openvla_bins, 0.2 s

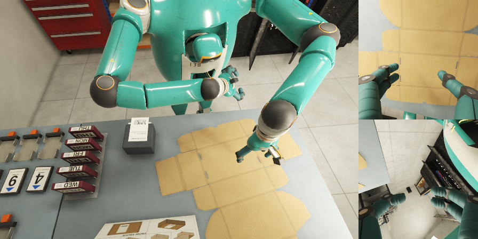R 245 -153 724, 65 -24 72, -39 -92 5, 45, tips 0 -32 129, 12 30 131, -12 30 131. L 255 124 602, 9 58 81, -96 27 -9, 80, tips 0 49 145, 12 -48 147, -12 -48 147. Base. Camera 717, -3 -53 -85

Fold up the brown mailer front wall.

108 141 145 97 90 133 92 128 128 128 128 128 128 128 128 128 128 128 128 128 128 128 161 128 128 128 128 128 128 128 128 128 128 128 128
